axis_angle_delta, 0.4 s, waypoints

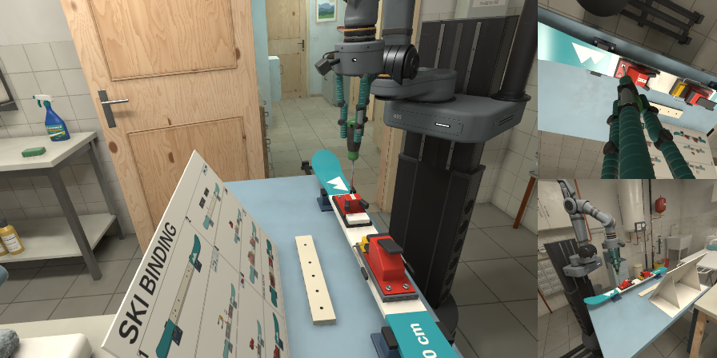R 411 26 239, -1 -1 -100, -51 86 0, 31. Base. Camera 960 476 471, -49 -75 -45, -81 58 -7

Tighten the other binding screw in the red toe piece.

position: 0.1 0.0 0.2; rotation: 0.03 0.00 1.00 6.5; gripper: 1.6
base: 0.0 0.0 0.0
